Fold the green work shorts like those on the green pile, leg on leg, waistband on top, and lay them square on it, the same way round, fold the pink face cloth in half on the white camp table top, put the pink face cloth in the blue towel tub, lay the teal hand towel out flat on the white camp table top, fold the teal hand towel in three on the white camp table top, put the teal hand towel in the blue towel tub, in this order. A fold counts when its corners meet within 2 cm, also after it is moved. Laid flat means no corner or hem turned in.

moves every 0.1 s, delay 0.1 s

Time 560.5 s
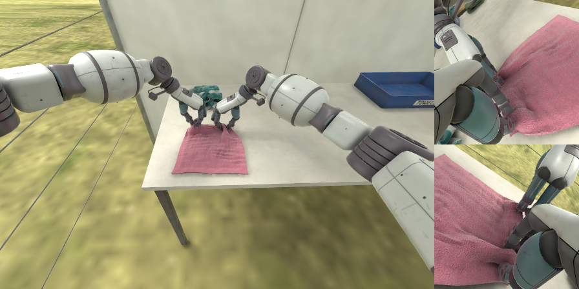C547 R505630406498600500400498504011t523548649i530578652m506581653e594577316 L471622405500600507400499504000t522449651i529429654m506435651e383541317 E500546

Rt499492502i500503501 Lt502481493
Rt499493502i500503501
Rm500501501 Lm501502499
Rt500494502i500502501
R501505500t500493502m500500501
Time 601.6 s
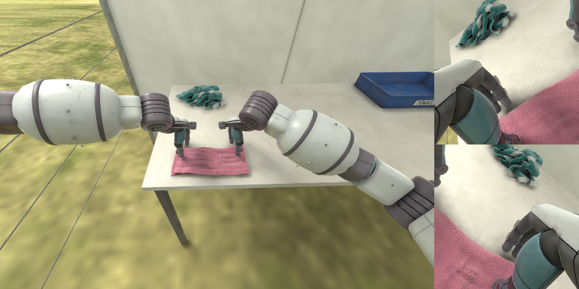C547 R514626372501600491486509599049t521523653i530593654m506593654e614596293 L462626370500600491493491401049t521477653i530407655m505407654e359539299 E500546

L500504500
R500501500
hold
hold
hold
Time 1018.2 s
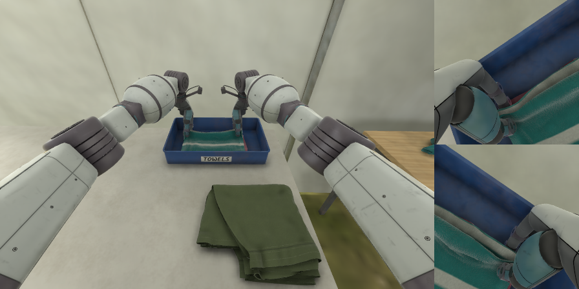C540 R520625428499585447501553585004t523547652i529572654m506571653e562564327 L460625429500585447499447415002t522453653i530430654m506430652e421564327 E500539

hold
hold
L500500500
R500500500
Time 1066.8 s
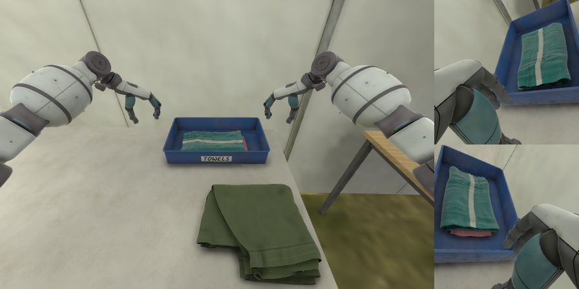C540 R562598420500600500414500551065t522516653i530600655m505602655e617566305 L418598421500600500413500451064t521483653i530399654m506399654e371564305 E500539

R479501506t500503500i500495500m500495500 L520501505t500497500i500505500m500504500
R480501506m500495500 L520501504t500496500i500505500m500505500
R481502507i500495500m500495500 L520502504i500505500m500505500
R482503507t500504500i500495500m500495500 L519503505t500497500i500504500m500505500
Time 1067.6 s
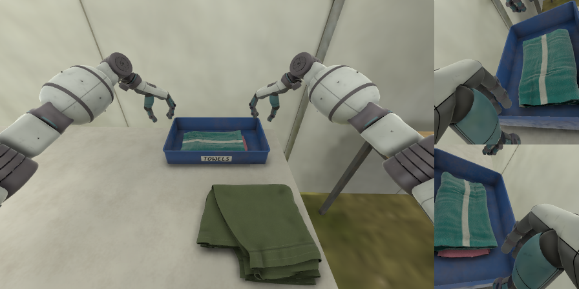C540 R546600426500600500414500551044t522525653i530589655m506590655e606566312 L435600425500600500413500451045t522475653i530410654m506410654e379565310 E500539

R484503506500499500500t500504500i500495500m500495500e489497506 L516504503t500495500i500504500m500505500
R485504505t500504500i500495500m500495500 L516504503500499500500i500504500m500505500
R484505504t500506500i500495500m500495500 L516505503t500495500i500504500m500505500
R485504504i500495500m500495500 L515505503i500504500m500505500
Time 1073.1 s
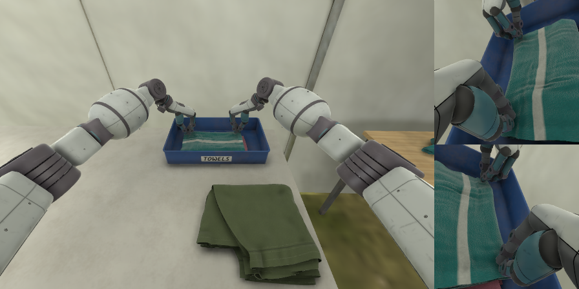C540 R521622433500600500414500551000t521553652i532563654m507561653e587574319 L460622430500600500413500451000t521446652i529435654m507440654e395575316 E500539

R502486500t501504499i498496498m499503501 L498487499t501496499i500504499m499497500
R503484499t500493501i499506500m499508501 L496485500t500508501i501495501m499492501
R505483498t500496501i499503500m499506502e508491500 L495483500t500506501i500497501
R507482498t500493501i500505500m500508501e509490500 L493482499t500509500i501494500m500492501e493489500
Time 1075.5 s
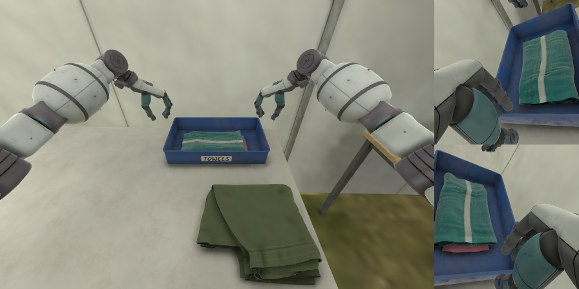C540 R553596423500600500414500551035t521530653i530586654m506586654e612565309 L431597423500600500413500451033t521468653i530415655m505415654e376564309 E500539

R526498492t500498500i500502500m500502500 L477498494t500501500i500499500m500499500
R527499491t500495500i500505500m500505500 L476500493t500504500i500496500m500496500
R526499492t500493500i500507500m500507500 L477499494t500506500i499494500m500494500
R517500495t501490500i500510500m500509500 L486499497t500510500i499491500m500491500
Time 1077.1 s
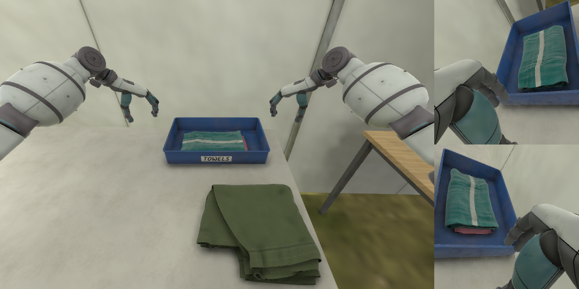C540 R569593415500600500416500554079t521508653i530608654m506608654e625565300 L415592417500600500415500447080t521492653i530392655m506392654e365563300 E500539

R503490490500503500500t500496500i500504500m500504500 L495490490500497500500t500505500i500496500m500495500
R504490489500504500500t500499500i500501500m500501500 L494490489500497500500t500502500i500499500m500498500
R504489489500504500500t500496500i500504500m500504500 L494490489500496500500t500505500i500495500m500495500
R504489489500504500500t500499500i500501500m500501500 L494489488500496500500t500502500i500498500m500498500
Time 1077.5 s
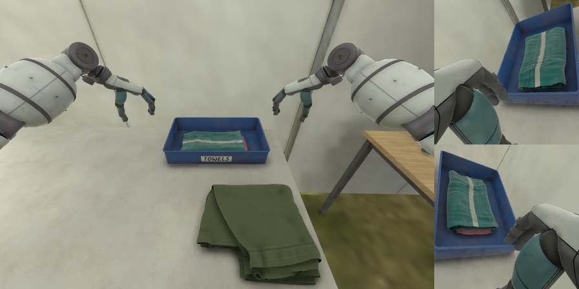C540 R571589411500600500419500558085t521506653i530611655m506611654e628564296 L413589413499600500417500444087t521496653i530388655m506388654e361562297 E500539

R504489488500504500500t500496500i500504500m500504500 L494488488500496500500t500505500i500495500m500495500
R504488488500504500500t500499500i500501500m500501500 L494489488499496500500t500502500i500498500m500498500
R504488488500503501500t500496500i500504500m500504500 L494489488499496500500t500505500i500495500m500495500e488493489
R504488488500503501500t500499500i500501500m500501500 L494489488500496500500t500502500i500498500m500498500
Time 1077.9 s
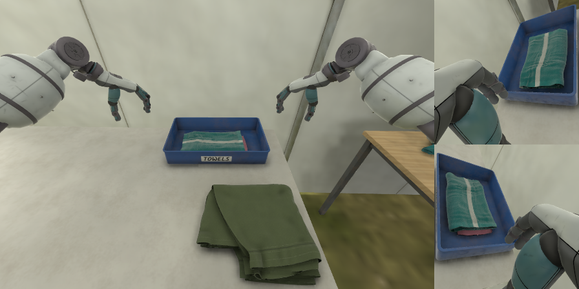C540 R572584406500600500422500563091t521503653i530614655m506614654e633563292 L411584408499600500421499439096t521500653i530384655m506384654e356561292 E500539

R503489489500504500500t500496500i500504500m500504500 L494488489500496500500t500505500i500495500m500495500
R503489489500504500500t500499500i500501500m500501500 L495488489500497499500t500502500i500498500m500498500
R503490489499503500500t500496500i500504500m500504500 L495490490500497499500t500505500i500495500m500495500
R504492490499503500500t500499500i500501500m500501500 L495491490500497500500t500502500i500498500m500498500
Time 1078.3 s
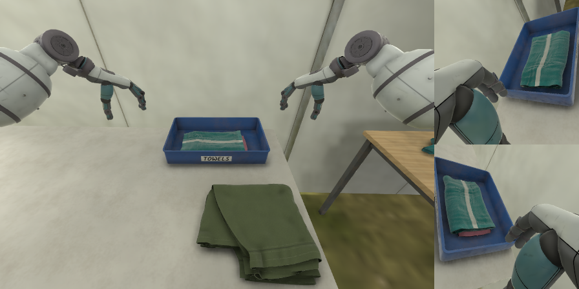C540 R573579401500600501426499567097t521500653i530617655m506617654e637561288 L408579403499600500424500435105t521505653i530379655m506380655e351558287 E500539

R503492491500503500500t500496500i500504500m500504500 L495491491500497500500t500505500i500495500m500495500
R503493492500502500500t500499500i500501500m500501500e507494493 L496492492500497500500t500502500i500498500m500497500
R503493493500502500500t500496500i500504500m500504500 L497493493499497500500t500504499i500496499m500494500
R502494494500502500500t501494500i500506500m500506500 L497494494t501504499i500497499m500494500
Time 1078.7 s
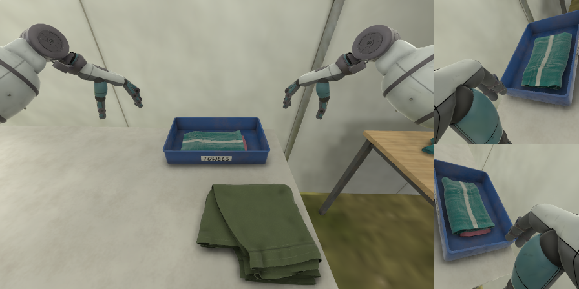C540 R575575397500600500428500570103t521496653i530620655m506620654e640559285 L406575399499600501427500431115t521510653i530374655m506375655e348557284 E500539

R500497496t501491499i500504500m500510500
Rt500492499i500504500m500508500 L499499499500500500500m500498500
Ri500504499
hold
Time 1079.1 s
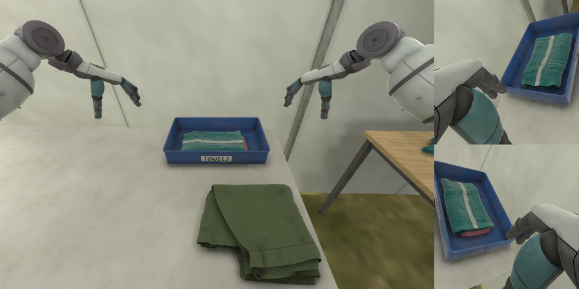C540 R575574395500600501430500571119t522488652i530625655m505628654e641558284 L405574397500600500429500430119t522513652i530371654m506370655e347556283 E500539

hold
hold
hold
hold
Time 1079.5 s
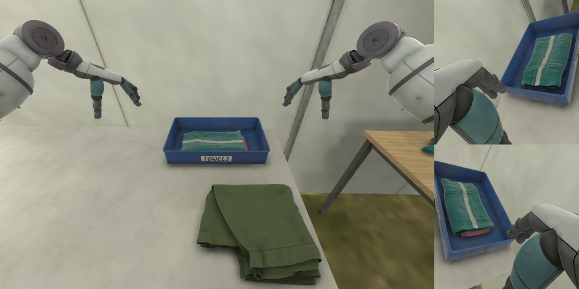C540 R575574395500600500430500571119t521486652i530629654m505630654e641558284 L405574397499600500429499430119t522513652i530371654m506370655e347556282 E500539

hold
hold
hold
hold
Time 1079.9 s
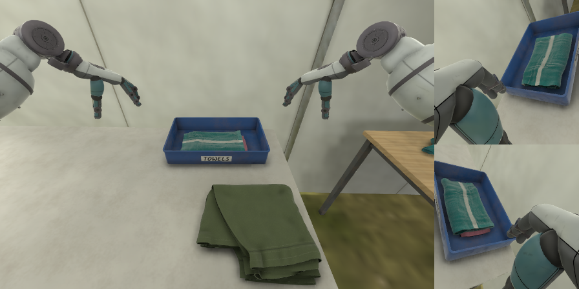C540 R575574395500600500430500571119t521486652i530629654m505630654e641558284 L405574397499600500429499430119t522513652i530371654m506370655e347556282 E500539

done
